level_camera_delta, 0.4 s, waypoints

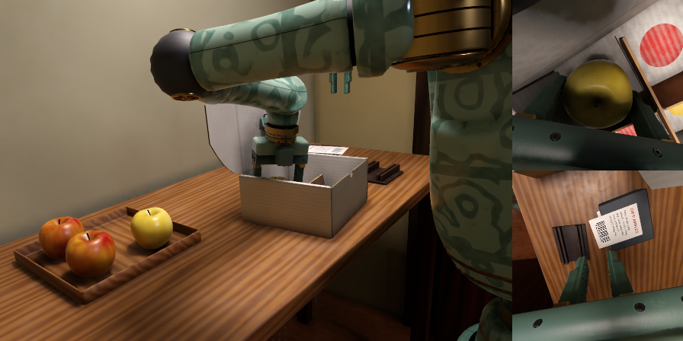R 215 106 1049, -2 100 0, -84 -1 54, 25. L 26 297 809, -12 99 7, 97 10 21, 78. Base. Camera 352, -2 29 96, 100 6 0

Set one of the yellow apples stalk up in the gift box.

R500500500 L501514500500500500515 B500500500
